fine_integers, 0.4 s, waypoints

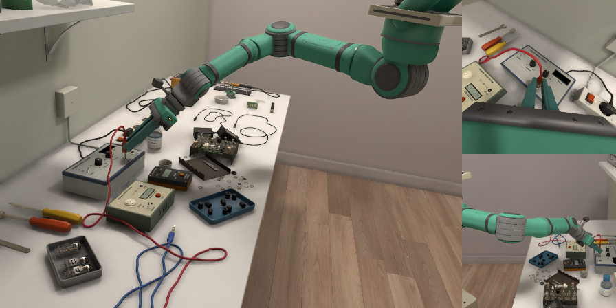R 575 547 944, 29 64 -71, 91 -41 0, 14. Camera -414 1144 1453, 63 -66 -41, -69 -72 11
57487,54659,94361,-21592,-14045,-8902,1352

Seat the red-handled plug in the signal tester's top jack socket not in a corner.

57472,54651,92766,-21583,-14024,-8907,0
